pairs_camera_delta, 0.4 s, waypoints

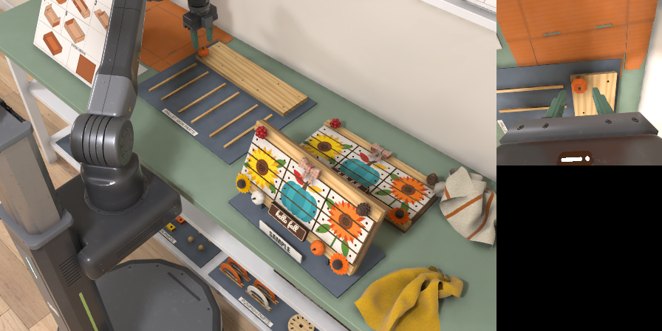R -153 -417 1965, 3 68 73, 72 -52 46, 50. Base. Camera 1229, -2 -68 -73

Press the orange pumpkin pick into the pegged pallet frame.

position x=+1 y=+8 z=+9 | base forward=+0 left=+0 turn_left=+0.0
